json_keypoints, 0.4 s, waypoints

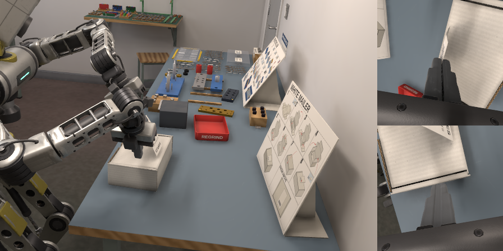R 503 -250 135, 9 43 -90, 98 -21 0, 0. L 505 -134 186, 56 -11 -82, -80 15 -57, 0. Base. Camera 586 -1201 677, 5 90 -43, 100 -2 7
{"right": {"points": [492.0, -301.7, 242.6, 493.2, -248.4, 134.6, 512.8, -252.6, 134.7]}, "left": {"points": [437.6, -121.5, 284.1, 497.2, -132.7, 180.1, 513.5, -135.7, 191.7]}, "base": [0.0, 0.0, 0.000]}

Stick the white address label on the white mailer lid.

{"right": {"points": [492.3, -301.0, 242.6, 493.5, -247.7, 134.6, 513.1, -251.9, 134.7]}, "left": {"points": [415.0, -117.6, 253.7, 474.5, -128.7, 149.6, 491.0, -131.8, 161.3]}, "base": [0.1, 0.0, 0.000]}
